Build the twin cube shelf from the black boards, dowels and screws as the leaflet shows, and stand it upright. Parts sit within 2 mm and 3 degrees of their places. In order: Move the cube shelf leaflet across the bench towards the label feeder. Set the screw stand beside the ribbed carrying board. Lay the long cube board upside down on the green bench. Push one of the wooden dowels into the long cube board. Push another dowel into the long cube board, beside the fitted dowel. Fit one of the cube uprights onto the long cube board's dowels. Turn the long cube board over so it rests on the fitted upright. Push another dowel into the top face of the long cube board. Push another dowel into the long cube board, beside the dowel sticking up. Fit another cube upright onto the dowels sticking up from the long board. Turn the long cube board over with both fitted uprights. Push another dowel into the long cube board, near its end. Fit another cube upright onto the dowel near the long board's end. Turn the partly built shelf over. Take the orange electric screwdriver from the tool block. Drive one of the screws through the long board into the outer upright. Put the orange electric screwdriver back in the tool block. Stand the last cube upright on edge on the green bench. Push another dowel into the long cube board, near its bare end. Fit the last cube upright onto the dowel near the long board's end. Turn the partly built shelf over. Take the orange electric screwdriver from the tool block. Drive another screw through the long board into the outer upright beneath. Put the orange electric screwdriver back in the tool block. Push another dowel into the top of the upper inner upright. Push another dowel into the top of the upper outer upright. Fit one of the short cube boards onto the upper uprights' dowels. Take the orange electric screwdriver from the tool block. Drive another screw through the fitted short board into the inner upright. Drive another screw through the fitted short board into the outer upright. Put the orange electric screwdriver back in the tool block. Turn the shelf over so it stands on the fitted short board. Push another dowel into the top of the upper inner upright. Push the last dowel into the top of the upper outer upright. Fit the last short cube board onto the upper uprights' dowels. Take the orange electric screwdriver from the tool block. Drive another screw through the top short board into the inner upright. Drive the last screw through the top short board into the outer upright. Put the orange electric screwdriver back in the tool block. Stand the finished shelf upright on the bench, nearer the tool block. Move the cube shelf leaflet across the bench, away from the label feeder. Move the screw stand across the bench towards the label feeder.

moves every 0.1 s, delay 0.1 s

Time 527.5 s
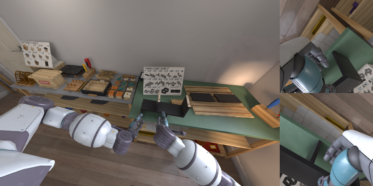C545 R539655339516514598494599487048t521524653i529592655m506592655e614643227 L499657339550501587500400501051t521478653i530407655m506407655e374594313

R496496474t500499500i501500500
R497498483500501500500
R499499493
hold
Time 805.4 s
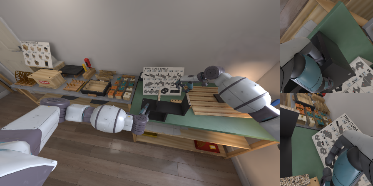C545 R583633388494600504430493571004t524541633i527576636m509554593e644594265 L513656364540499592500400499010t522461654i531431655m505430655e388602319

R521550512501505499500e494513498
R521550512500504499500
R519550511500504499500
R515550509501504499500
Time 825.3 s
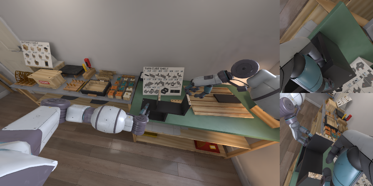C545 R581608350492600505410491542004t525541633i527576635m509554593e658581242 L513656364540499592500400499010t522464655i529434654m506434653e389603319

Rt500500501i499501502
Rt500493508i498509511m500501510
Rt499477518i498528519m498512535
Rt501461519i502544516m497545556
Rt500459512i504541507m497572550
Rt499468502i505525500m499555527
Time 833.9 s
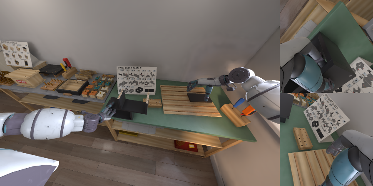C545 R606626373495600504434493575115t522489653i529621656m506627654e656586245 L442657368540499592500400499010t522465655i529435654m506434653e338570280

R533524531500517499500e494505512
R533524531500517499500
R533524530500517498500
R533524530500516498500
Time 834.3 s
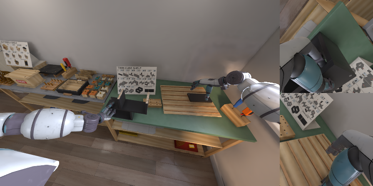C545 R622637387496600503456495590115t522489653i529621656m506627654e652589252 L442657368540499592500400499010t522465655i529435654m506434653e338570280

R534524531500516498500 L500501501
R534524531500517498500
R533525531500517498500
R533524531500517498500
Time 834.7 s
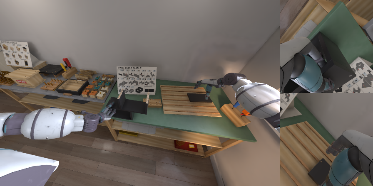C545 R636647399498600502478497597115t522489653i529621656m506627654e646593261 L442657368540499592500400499010t522465655i529435654m506434653e338570280

R532524530500516498500
R530526528500515498500
R525528524500512498500
R519531518500509498500
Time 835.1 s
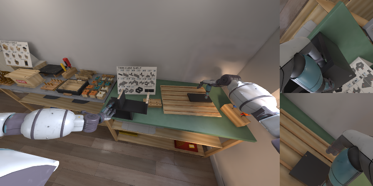C545 R647655409499600502497498600115t522489653i529621656m506627654e640595270 L442657368540499592500400499010t522465655i529435654m506434653e338570280

R511530511501506498500
R505526505e492506507
R501518502
R500510501
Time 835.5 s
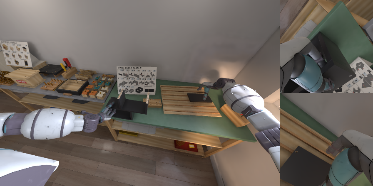C545 R653667414500600501506499600115t522489653i529621656m506627654e634597276 L442657368540499592500400499010t522465655i529435654m506434653e338570280

hold
R500501500
hold
hold
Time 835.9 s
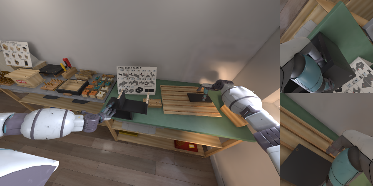C545 R653670414501600502506498600115t522489653i529621656m506627654e634598277 L442657368540499592500400499010t522465655i529435654m506434653e338570280

hold
hold
hold
R500499501
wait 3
R500503500
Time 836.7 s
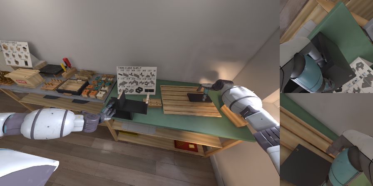C545 R653669414501600502506498600115t522489653i529621656m506627654e634598277 L442657368540499592500400499010t522465655i529435654m506434653e338570280

R500507500 Lt501480495i500510496
R501512501499501500500
R502514502
R502516502
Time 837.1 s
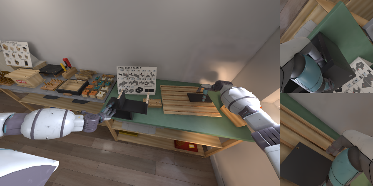C545 R654673414501600501507499600115t522489653i529621656m506627654e632599278 L442657368540499592500400499010t522465655i529435654m506434653e338570280

R501517501
R500516500
R500513500
R500510500i501507498
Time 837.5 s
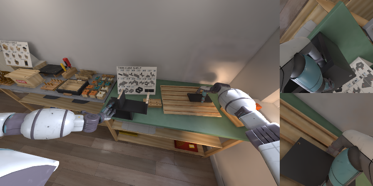C545 R654679415500600501507499600115t522489653i529621656m506627654e629601280 L442657368540499592500400499010t522465655i529435654m506434653e338570280

R500509500i501508497
R500506500i501508497
hold
Ri500506498
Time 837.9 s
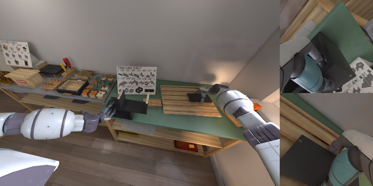C545 R654682415501600501507499600117t522489653i530625655m506627654e628602281 L442657368540499592500400499010t522465655i529435654m506434653e338570280

L500501501499500500500
Ri500504498
Ri500499500
Rt500501500m500498500
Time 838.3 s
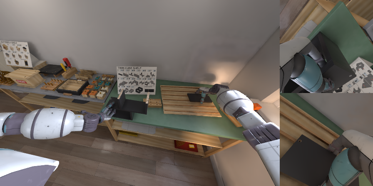C545 R654682415501600501507499600117t522489653i530626655m506627654e628602281 L442657368540500592500400500010t522465655i529435654m506434653e338570280

Rm500495500
Ri500504499m500495500
Rm500495500
Rm500495500
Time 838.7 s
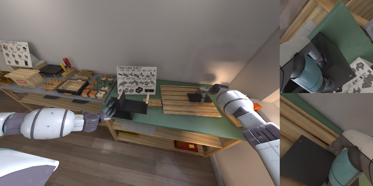C545 R654682415501600501507499600114t522489652i530625655m506623654e628602281 L442657368540500592500400500010t522465655i529435654m506434653e338570280

Rm500495500
Rm500499500
Rt500518503i500490502m500495500
Rt500536503i499479504m500490500
Rt501549501i499472504m500484499
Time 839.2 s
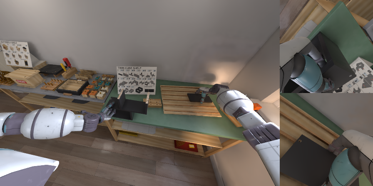C545 R654682415501600501507499600108t522493653i530623656m506620654e628602281 L442657368540500592500400500010t522465655i529435654m506434653e338570280

Rt501545501m500482500
Rt501544499i500474503m500480499
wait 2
R500497500
R500493500
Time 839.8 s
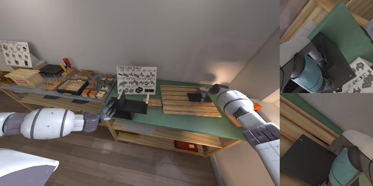C545 R654682415501600501507499600105t522496654i530622656m506621654e628602281 L442657368540500592500400500010t522465655i529435654m506434653e338570280

R500484501
R500477501
R500466501
R500461500
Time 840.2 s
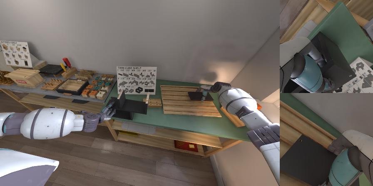C545 R654675415501600501507499600105t522496654i530622656m506621654e630600279 L442657368540500592500400500010t522465655i529435654m506434653e338570280

R500464500e513485495
R499476500t500543500e509488497
R500488500
hold
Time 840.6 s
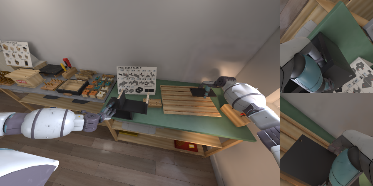C545 R654662415501600502507498600105t522496654i530621656m506621654e635595277 L442657369540500592500400500010t522465655i529435654m506434653e338570280

hold
hold
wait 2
L501501500 B500501500
L503501500 B500502500
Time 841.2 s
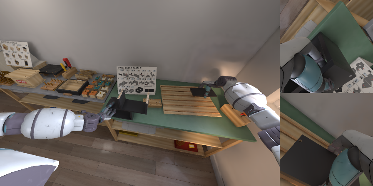C545 R654662415501600501507499600105t521496654i530621656m506620654e635595277 L442657368540500592500400500010t522465655i529435654m506434653e338570280

L504502500 B499504500
L505501501 B499505500
L506501500 B499505500
L506501500 B499506500
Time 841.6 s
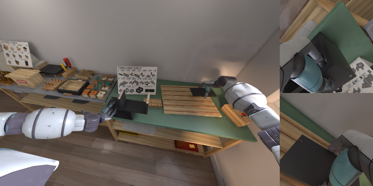C545 R654662415501600501507499600105t521496654i530621656m506620654e635595277 L443657368540500592500400500010t522465655i529435654m506434653e339571281

L507501500 B499507500
L508501500 B499508500
L509501500 B499509500
L510501500 B499510500
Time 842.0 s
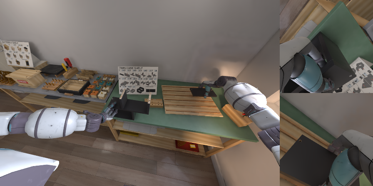C545 R654662415501600501507499600105t521496654i530621656m506620654e635595277 L446657368540500592500400500010t522465655i529435654m506434653e340572283

L511501500 B499510500
R500499501 L512501500 B499511500
L513501500 B498512500
L514501500 B498513500
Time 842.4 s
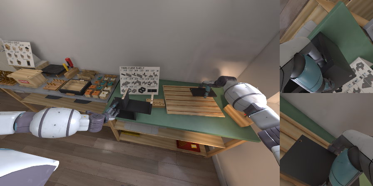C545 R654662415501600501507499600105t521496654i530621656m506620654e635595277 L451657368540500592500400500010t522465655i529435654m506434653e342574285

R499499500 L514501500 B498513500
L515501500 B498514500
L516501500 B498515500
L516501499 B498515500
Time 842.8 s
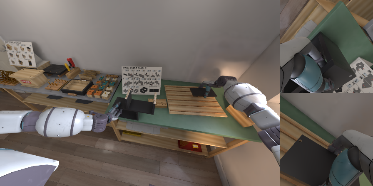C545 R654662415501600501507499600105t521496654i530621656m506620654e635595277 L456657368540500592500400500010t522465655i529435654m506434653e345577289

L516501499 B498515500
L517501500t503480495 B498516500
L518501499 B498517500
L518501499 B497517500
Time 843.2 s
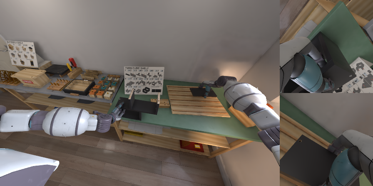C545 R654662415501600501507499600105t521496654i530621656m506620654e635595277 L463657368540500592500400500010t522465655i529435654m506434653e348581292

L518501500e513508514 B497517500
L519501499e513508514 B498518500
L519501499e513509513 B498518500
L519501499e513509511 B497518500
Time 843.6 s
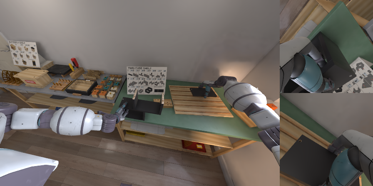C545 R654662415501600501507499600105t521496654i530621656m506620654e635595277 L471657367540500592500400500010t522465655i529435654m506434653e353585299

L519501499e514509511 B497518500
L519501499e514509511 B498518500
L519501499e514510511 B498518500
L519501499e514510511 B497518500
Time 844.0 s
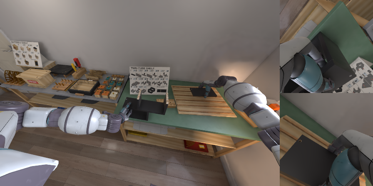C545 R654662415501600501507499600105t521496654i530621656m506620654e635595277 L477657368540500592500400500010t522465655i529435654m506434653e359588302

L519501499e515509511 B497518500
L519501499 B498518500
Rt501543500i499475503m501480500 L519501499 B498518500
L519501499 B497518500
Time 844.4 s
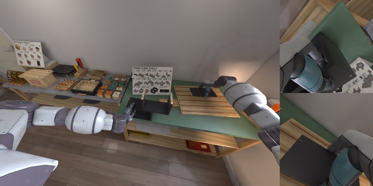C545 R654662415501600501507499600105t521496654i530621656m506620654e635595277 L486657367540500592500400500010t523465655i529435654m506434653e365592307

L518501499 B497517500
L518501499 B498517500
L517501499 B498517500
L517501499 B498516500
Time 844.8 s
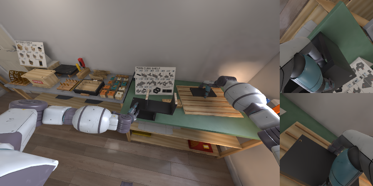C545 R654662415501600501507499600105t521496654i530621656m506620655e636595277 L492657367540500592500400500010t523465655i529435654m506434653e370595310

L516501499 B498515500
L516501499 B498515500
L515501499 B498515500
L514501499t501480495m500504497 B498514500
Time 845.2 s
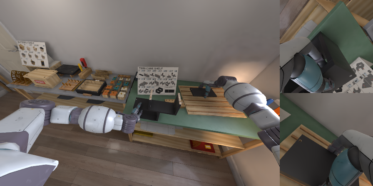C545 R654662415501600501507499600105t521496654i530621656m506620655e635595277 L499657367540500592500400500010t523465655i529435654m506434652e376598313

L514501499 B498513500
L513501499 B498512500
L512501499 B498512500
L511501499 B499511500
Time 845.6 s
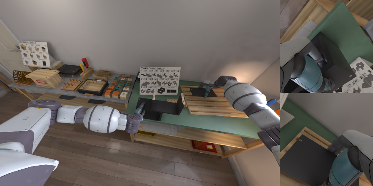C545 R654662415501600501507499600105t521496654i530621656m506620655e636595277 L504657366540500592500400500010t522465655i529435654m506434652e381600315

L511501499 B499510500
L510501499 B499509501
L509501499e508501506 B498509501
L508501499 B499508500
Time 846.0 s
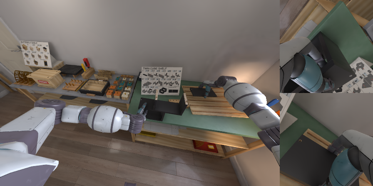C545 R654662415501600501507499600105t521496654i530621656m506620655e636595277 L509657366540500592500400500010t522465655i529435654m506434652e385602316

L506501499 B499507499
L505501499 B499505500
L504501499 B499504500
L504501499 B500504500
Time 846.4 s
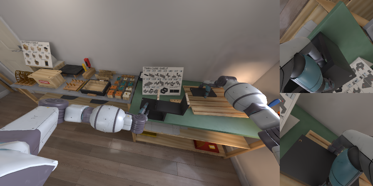C545 R654662414501600501507499600105t521496654i530621656m506620655e636595276 L512657366540500592500400500010t522465655i529435654m506434652e387603318

L503501499
B500502500
L501501499
hold
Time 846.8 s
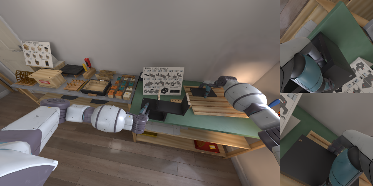C545 R654662415501600501507499600105t521496654i530621656m506620655e636595276 L513657366540500592500400500010t522465655i529435654m506434652e388603318

hold
R496495498t502543500 L500500500
R490490496 L500500499
R482481493
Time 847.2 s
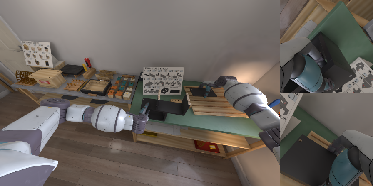C545 R653661414501600501507499600105t521496654i530621656m506620655e636595276 L513657366540500592500400500010t522465655i529435654m506434652e388603318

R475474490500501500500
R468467488
R464464486500501500500
R461463486500501501500
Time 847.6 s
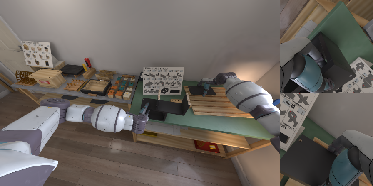C545 R642650410501600502508498600105t522496654i530621656m506620655e641594270 L513657366540500592500400500010t522465655i529435654m506434652e388603318

R460463485499501501500
R460464485499501501500
R459464484e507490495
R458466484499501501500e506491498
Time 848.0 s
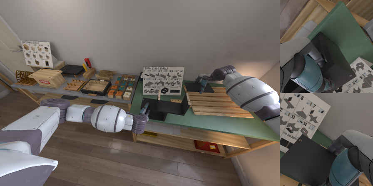C545 R626635404501600502510498599105t522496654i530621656m506620655e645591265 L513657366540500592500400500010t522465655i529435654m506434652e388603318

R457465484499502500500e504492501
R455469483e501496503
R455470483500501500500e499496505
R454473483499501501500e497497507
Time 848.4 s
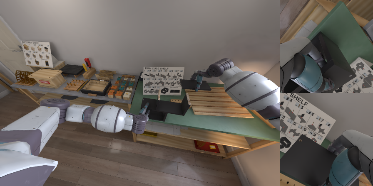C545 R606620396502600502512498599105t522496654i530621656m506620655e647588264 L513657365540500592500400500010t522465655i529435654m506434652e388603318

R453476483499501501500e495499510
R452479483499501501500e493500512
R451482482499501500500
R450484481499502500500
